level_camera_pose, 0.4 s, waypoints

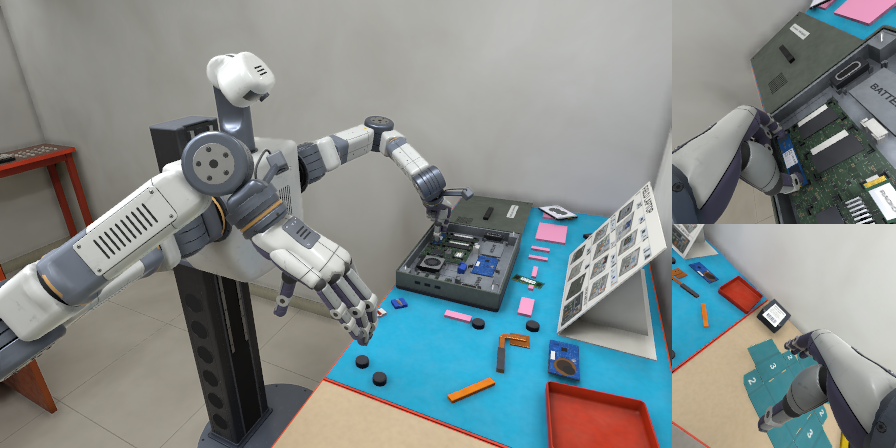R -32 324 440, 0 100 0, 94 0 -33, 96, tips 15 -12 123, 21 106 124, 4 106 125, -13 107 122, -28 104 102. L 293 577 1174, 0 100 0, -48 0 -88, 39, tips 15 -10 125, 15 -83 125, 7 -45 64, -10 -43 57, -22 -42 51. Base. Camera 628, -2 41 91, 100 5 0
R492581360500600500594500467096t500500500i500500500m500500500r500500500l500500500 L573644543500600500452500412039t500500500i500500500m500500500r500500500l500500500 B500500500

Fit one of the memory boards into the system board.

L573626543500600500452500413051t500509500i500492500m500502509r500502505l501503508
